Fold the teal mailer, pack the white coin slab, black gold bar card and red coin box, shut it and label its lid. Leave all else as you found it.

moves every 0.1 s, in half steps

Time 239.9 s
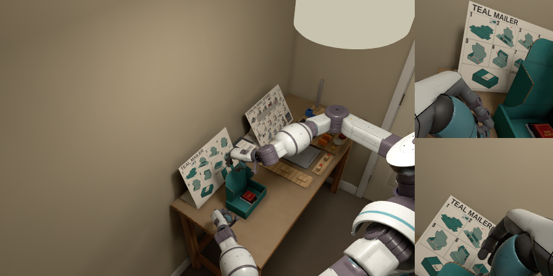C541 R504799530473594521426466558023t522536653i530580654m506580654e638756563 L494852489546567558579500438000t519448650i532435655m505436654e528792336

Lt501503501i501498501
Lt500510503i500487502m500495501
Lt497535505i500453502m500475504
Lt499566498i501425490m499437497
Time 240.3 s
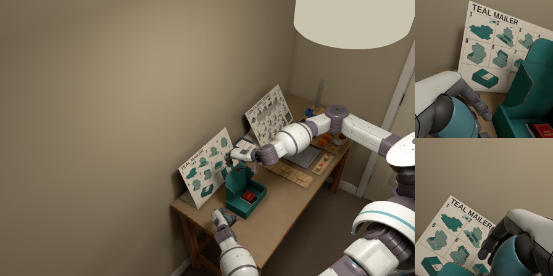C541 R504799530473594521426466558023t522536653i530580654m506580654e638756563 L494852489546567558579500438037t518470655i533406659m504421657e528792336

Lt500571487i501421476m500419483
Lt501557479i498447474m501431477
Lt502536479i497478485m502465481
Li497496494m501490491
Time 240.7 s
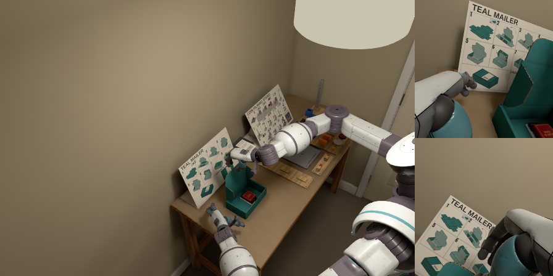C541 R504799530473594521426466558023t522536653i530580654m506580654e638756563 L494852489546567558579500438119t520540635i531341634m505344636e528792336

Lt502507494i499499497m501495494
Lt501503496
Lt501501498i500498497
Lm500499499
Rt500498500i500502500m500502500
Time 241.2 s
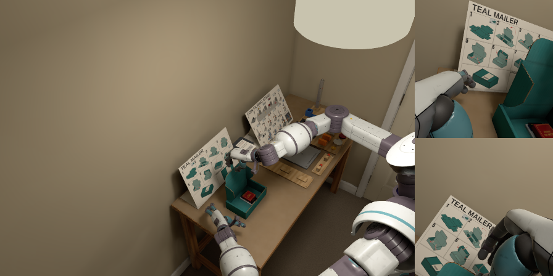C541 R504799530473594521426466558023t522536653i530580654m506580654e638756563 L494852489546567558579500438119t522545630i530340630m506340632e528792336

R495508507t500495500i500505500m500505500 L509510513
R488520514500502500500t500494500i500506500m500506500 L523522531
R489538512501502501500 L533534546500502500500
R495550507504502504500e500528497 L533534548500502500500
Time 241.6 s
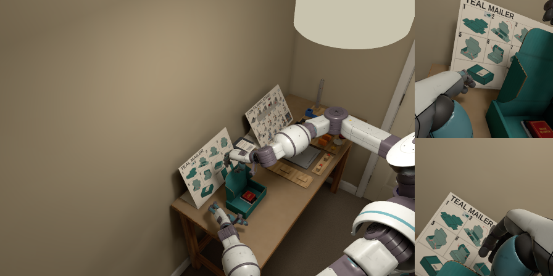C541 R502804532473594522427465558035t521530653i530586654m506586654e637758563 L499856495546567558578500437119t522545630i530340630m506340632e528796340

R501554501504500504500e504530499 L537536550
R503548500e504526499 L541538552
R500530500500500503500e501518499 L537534544
L527526532
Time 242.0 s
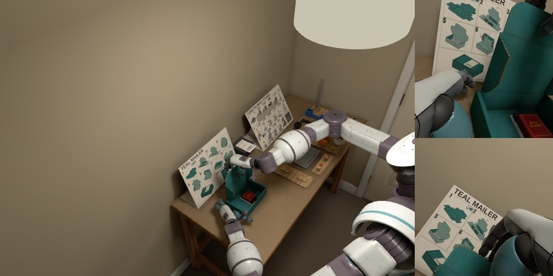C541 R502812533471593523428463558036t521530653i530586654m506586654e638763562 L506863505547567558578500437119t522545630i530340630m506340632e529805347

L515514519
hold
L501502501
hold
hold
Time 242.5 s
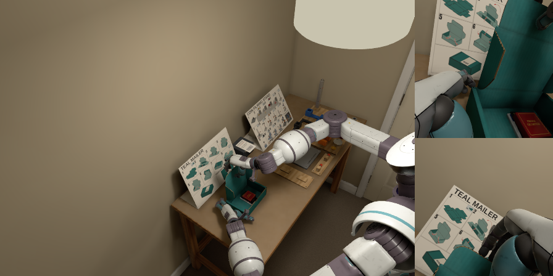C541 R502812533471593523428463558036t521530653i530586654m506586654e638763562 L508864506546567558578500437119t522545630i530340630m506340632e530807349

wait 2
R501498499 L500498497
hold
R501498499
hold
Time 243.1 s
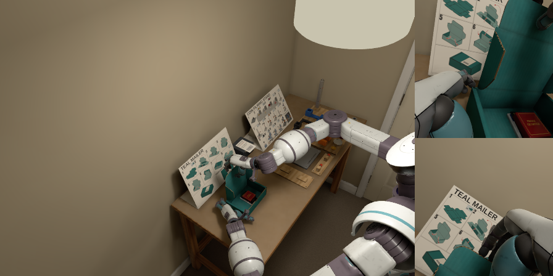C541 R502812532471593523428463558036t521530653i530586654m506586654e638763562 L508864506546567558578500437119t522545630i530340630m506340632e530807349

hold
Ri500501500 Lt500499500i499501501m500501501
Rt500504500i500498500m500496500 Lt500495503i499505504m500505504
Ri500497500m500495500 Lt500492508i500508508m500508508
Lt500490510i500510510m500510510
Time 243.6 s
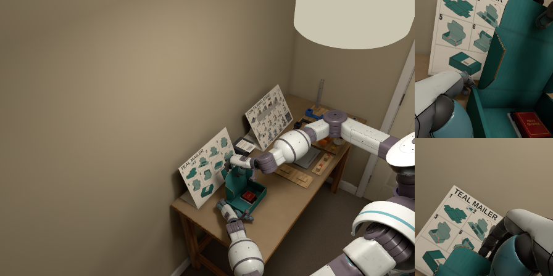C541 R502812532471593523428463558031t522533653i530585654m506583654e638763562 L508864506546567558578500437119t521541633i530344634m506344635e530807349

Rt500503500i500497500m500495500 Lt500488510i500511510m500511510
Rt500503500i500497500m500495500 Lt500488508i500512509m500511509
Ri500497500m500495500 Lt500494505m500511508
Rt500503500i500497500m500495500 Lt500504497i500500499m500511507
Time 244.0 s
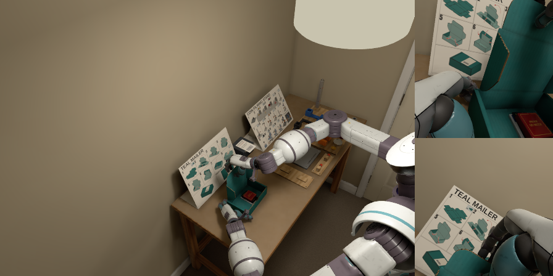C541 R502812532471593523428463558022t522536653i530581654m506577654e638763562 L508864506546567558578500437119t521528644i530357645m506359649e530807349

Rt500503500i500497500m500495500 Lt500509492i500497497m500512506
Ri500497500m500495500 Lt500507494i500499499
Rt500503500i500497500m500495500 Lt500491504i500511505m500503499
Rt499503500i500497500m500495500 Lt500479512i499519509m500504499
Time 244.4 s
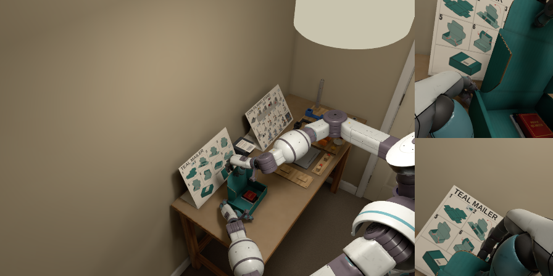C541 R502812532471593523428463558015t522539653i530578654m506572654e638763562 L508864506546567558578500437119t522535640i530357644m506368653e530807349

Rt499503500i500496500m500495500 Lt501472512i499522508m500507499
Rt500504500m500495500 Lt501478508
Rt500504500i500496500m500496500 Lt501475506i500517505m500510503
Rt500504500i500496500 Lm500510503
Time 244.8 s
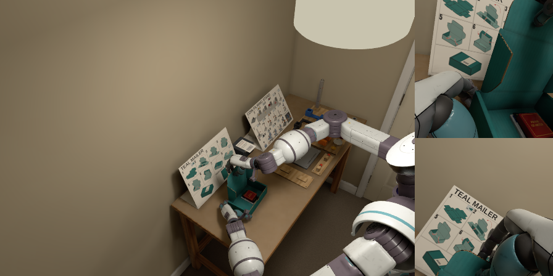C541 R502812532471593523428463558007t521542653i530574654m506566655e638763562 L508864506547567558578500437119t522522648i529368650m506370652e530807349

Rt500499500i500496500m500499500 Lt500472505i500519506m500513504
Ri500496500 Li500522507m500515503
R500500500i500496500 Lt498475504
Ri500496500
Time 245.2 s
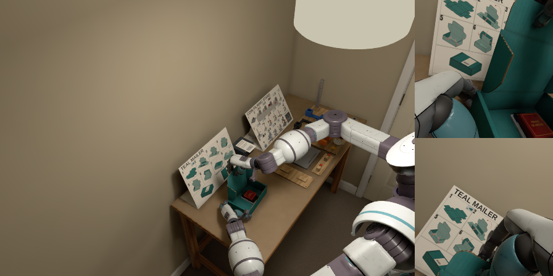C541 R502812532471593523428463558006t521541653i530569654m506566655e638763562 L507864506546567558578500438119t523520649i529365650m506370654e530807349

Ri500496500
Rt501510497i500496498m500496498
Rt503522493i499489495m501492496
Rt504533487i499483491m501489494
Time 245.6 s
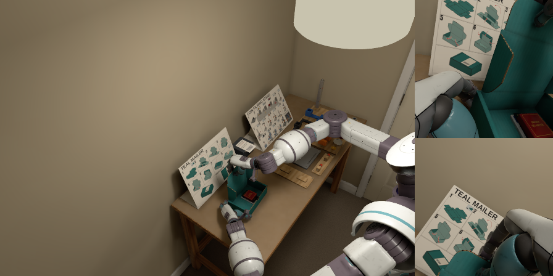C541 R502812532471593523428463558000t521545652i529564653m506565654e638763563 L507864506546567558578500438119t522520649i529365650m506370654e530807349

Rm501488494
Ri500483492
Rt504530488m501487494
hold
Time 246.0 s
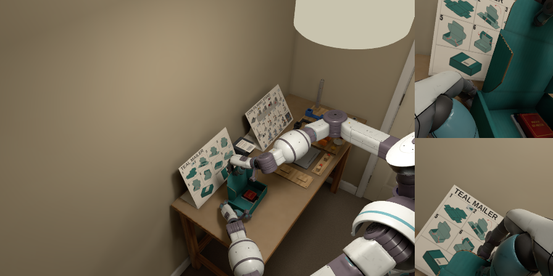C541 R502812532471593523428463558000t522545652i533563653m505564654e638763563 L508864506546567558578500438119t522520649i529365650m507370654e530807349

Lt498475504i501525506
hold
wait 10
R519500494508496509500
R537502488515490519500t504531487m502487493
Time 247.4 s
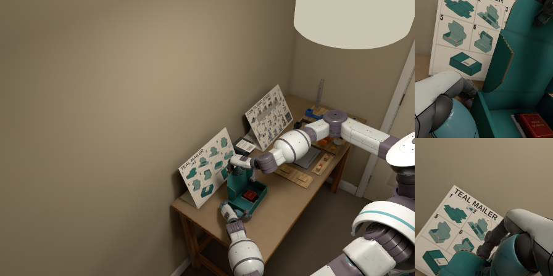C541 R503812532470592524428461557000t522545653i533563653m505564655e639764563 L507864506546567558578500438119t522520648i530366650m507370654e530807349

R543508485521492527500
R535512488521496529500e531536510
R526518484523500531500e521540502 Lt496475504
R522524486524500532500i495482491m503488493e517546498
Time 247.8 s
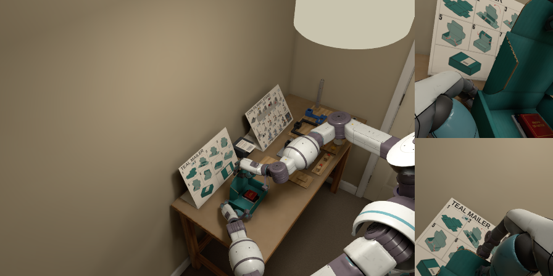C541 R510812529452580535435440547000t522545652i534563653m504563654e646770566 L508864506546567558578500438119t523520648i530367651m507370654e530807349

R520532487524502532500e515556492
R520538490524502532500e512558489
R516546491523500531500i494484492m501489494e506558486
R512550495521500527500e504554486
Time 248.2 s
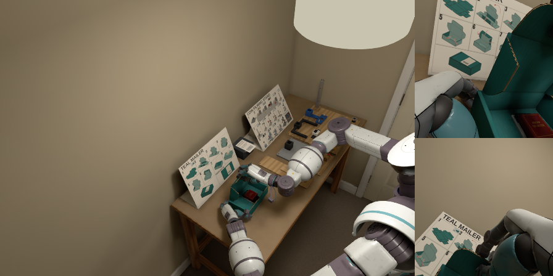C541 R513814526437564545449423538000t523547652i535564653m507564654e648780564 L508864506546567558578500438119t522520648i530366651m507370654e530807349

R503542500515500516500
hold
hold
L497500500
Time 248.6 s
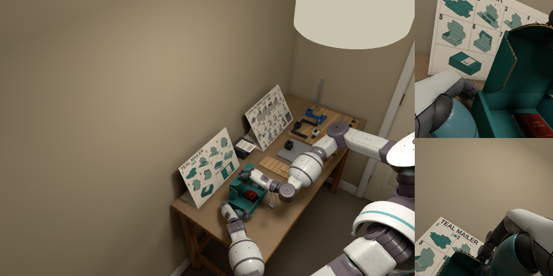C541 R514818525431552550457415530000t522547652i531564653m507564654e648784563 L508864506546567558578500438119t522520648i530367651m507370654e530807349

hold
R504520502501502501500t501516495i498492497m500494498
R516534494505502509500t501500500i500499500m500499500
R520546490508500512500t500499500i500501500m500501500
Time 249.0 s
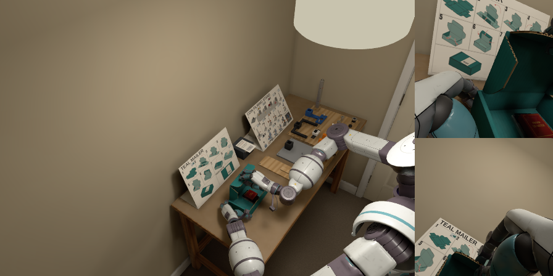C541 R516821524429548551461412528000t523544653i531565654m507565655e649786562 L508864506546567558578500438119t522520648i530367651m507370654e530807349

R514550495507500510500e502532487
R503548503507500507500t500501499i500500499m500499499e496524487
R495550507505502506500t500501499i500499499m500497498e495524486
R494548508504502504500t500499499i500501499m500498498e495526486
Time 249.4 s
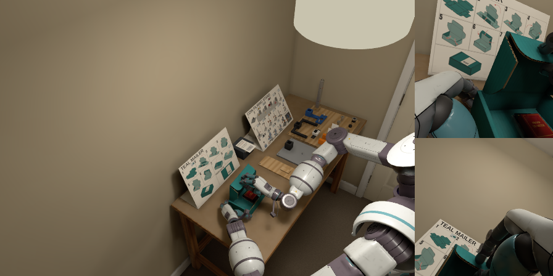C541 R517828523426540554467408523013t522539654i532570654m507576657e648792560 L508864506546567558578500438119t522520648i530367651m507370654e530807349

R492542510503500506500t499498499i499505499m500501497
R494524508499500499500i499506499m500499496
R500492503489500488500t499499500i498506500m499498496 Li501524506m498515501
R506462497483500478500t500501500i499503501e512462522
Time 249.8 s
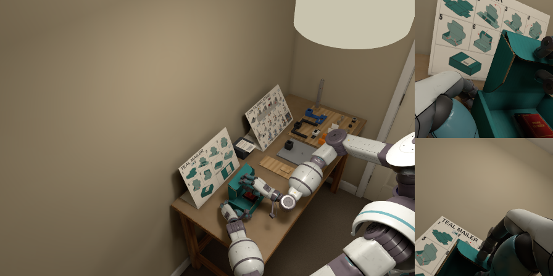C541 R517829524427543553465410525018t522538653i530576653m506577653e648794559 L508864506547567558578500438119t522520648i530367651m507370654e530807349

R512454495480500475500e513454526
R518454487480500472500e512454525
R526456481477500469500e512456525
R521452484476500468500m500499500e506450522
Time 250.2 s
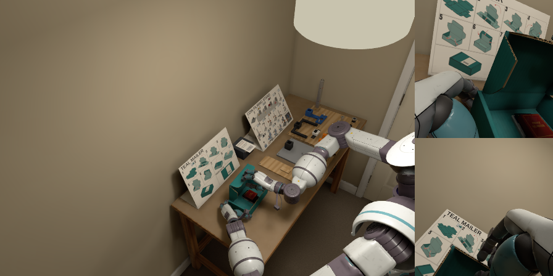C541 R521821521438564545448423538016t522539653i530576654m506576653e651785564 L508864506547567558578500438119t522520648i530367651m506370654e530807349

R501446499476500468500m500500501e498442518
R484440512478500466500t500500501m500501502e491434514
R477440516476500465500e485432511
R472448517475500466500e481436506
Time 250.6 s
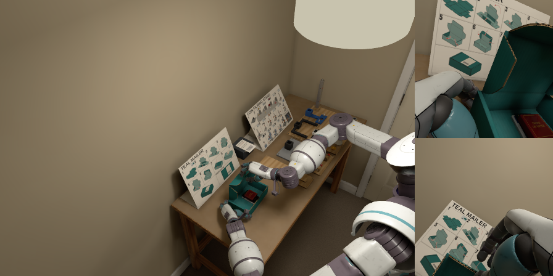C541 R519810523455583534433444549017t522539653i530576654m506577655e650773567 L508864506547567558578500438119t521520648i530367651m506370654e530807349

R468462521476500468500e480444502
R463482528476500468500e476454497
R457500533476500468500e471464491 Lt498476504
R453514534475500466500
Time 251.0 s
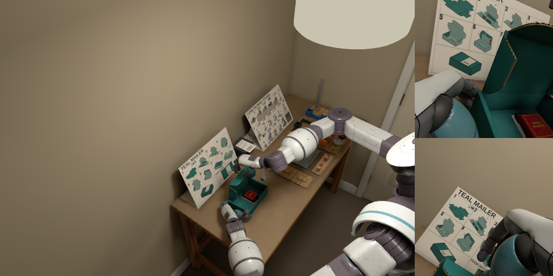C541 R512809527475595519423469556016t522539654i530576654m506577655e644763566 L508864506547567558578500438119t521520648i530367651m506370654e530807349

R450514534476498468500
R449516536476500468500
R451518536476500468500e449484468
R460512528481500476500e457486474
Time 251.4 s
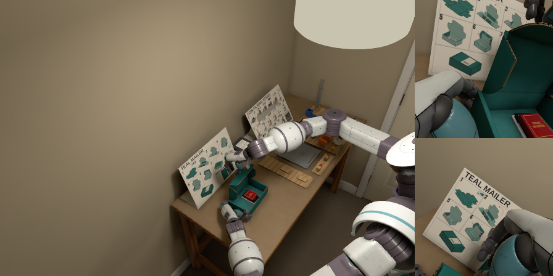C541 R503812534498600502419497559016t522539654i530576654m506577655e635760561 L508864506547567558578500438119t521520648i530367651m506370654e530807349

R479504516491500490500
hold
hold
hold
